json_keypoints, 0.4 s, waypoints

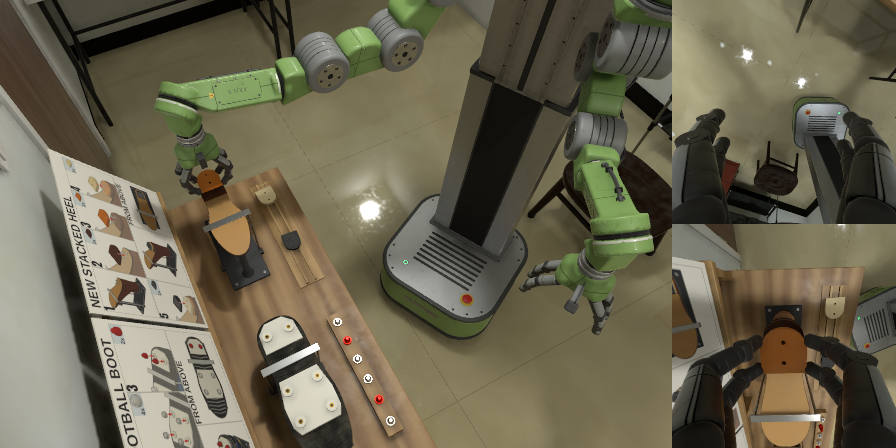R 583 -474 959, 0 0 -100, -90 44 0, 43, tips 19 -30 146, 18 29 145, -18 32 146, -18 -32 146. L 398 325 987, 0 0 -100, 0 -100 0, 126, tips 18 74 147, 18 -74 147, -18 -74 147, -18 74 147. Base. Camera 971 230 1922, -41 -34 -85, -60 80 -3
{"right": {"points": [583.1, -473.6, 1078.6, 611.3, -487.9, 958.6, 554.7, -459.9, 958.6], "thumb": [18.8, -29.7, 145.9], "index": [18.4, 29.4, 145.4], "middle": [-18.4, 31.6, 145.8], "ring": [-18.4, -32.0, 146.1]}, "left": {"points": [398.6, 325.1, 1107.2, 398.3, 252.3, 987.1, 398.5, 398.4, 987.3], "thumb": [18.4, 74.0, 146.6], "index": [18.4, -74.1, 146.5], "middle": [-18.4, -74.1, 146.5], "ring": [-18.4, 74.1, 146.5]}, "base": [0.0, 0.0, 0.000]}

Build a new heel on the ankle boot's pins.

{"right": {"points": [583.5, -472.0, 1071.8, 605.0, -483.1, 951.8, 561.6, -461.6, 951.8], "thumb": [18.7, -18.0, 143.2], "index": [18.4, 12.5, 140.9], "middle": [-18.4, 12.0, 141.2], "ring": [-18.4, -12.2, 141.5]}, "left": {"points": [398.2, 325.5, 1107.1, 398.2, 252.6, 987.1, 398.3, 398.7, 987.2]}, "base": [-0.1, 0.4, -0.001]}
